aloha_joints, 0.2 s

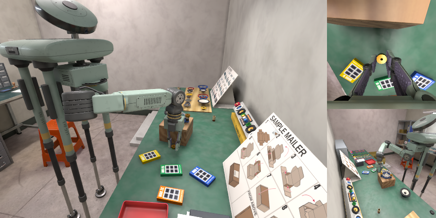R joints 51 107 -89 119 -74 83 -35, 642 68 52, 0 0 -100, 98 19 0, 24. Torso joints 610. Base. Camera 947 -542 533, -47 79 -40, 87 50 -2
[0.896, 1.872, -1.559, 2.069, -1.295, 1.442, -0.606, 0.20, 0.610, 0.000, 0.000, 0.000]

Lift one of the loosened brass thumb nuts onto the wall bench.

[0.894, 1.868, -1.612, 2.086, -1.332, 1.389, -0.397, 0.15, 0.610, 0.000, 0.000, 0.000]
